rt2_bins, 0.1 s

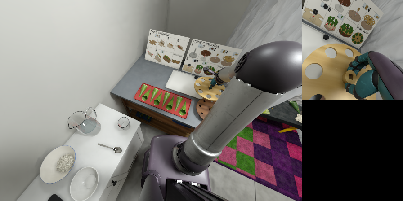R 543 -205 192, 0 0 -100, 86 -52 0, 25, tips 15 26 124, 25 67 125, 6 65 125, -10 43 56, -22 42 51. Base. Head 8 58. Camera 11 163 760, 52 7 -85, 14 -99 0

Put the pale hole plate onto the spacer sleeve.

0 110 119 129 128 129 126 229 128 128 128 128 128 128 128 128 128 128 128 128 128 128 128 128 128 128 128 128
